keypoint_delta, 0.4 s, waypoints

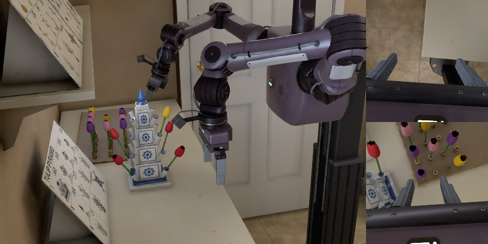R -174 609 1656, -47 88 9, 10 -5 99, 48. L 53 554 983, 0 100 0, -21 0 98, 110. Base. Camera 852, -2 40 92, 100 5 0

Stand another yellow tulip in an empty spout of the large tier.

R496590574430448548467454539 L500499501
